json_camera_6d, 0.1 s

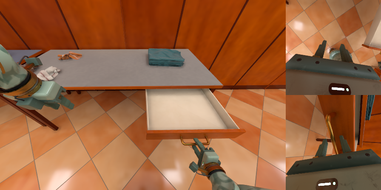R 281 263 507, 0 -30 95, 0 -95 -30, 40. L -294 40 350, 0 49 87, 100 -1 1, 44. Base. Head 0 45. Camera 1219, 0 -71 -71
{"right": {"position": [0.281, 0.263, 0.507], "rotation": [-1.000, 0.001, -0.001, 0.000, -0.955, -0.298], "gripper": 0.040}, "left": {"position": [-0.294, 0.040, 0.350], "rotation": [-0.011, -0.872, 0.490, 1.000, -0.009, 0.006], "gripper": 0.044}, "base": [0.000, 0.000, 0.000], "head": [0.002, 0.787]}

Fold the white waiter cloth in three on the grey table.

{"right": {"position": [0.281, 0.267, 0.495], "rotation": [-1.000, 0.001, -0.002, 0.000, -0.955, -0.297], "gripper": 0.044}, "left": {"position": [-0.294, 0.040, 0.350], "rotation": [-0.011, -0.872, 0.490, 1.000, -0.009, 0.006], "gripper": 0.044}, "base": [0.000, 0.000, 0.000], "head": [0.002, 0.787]}
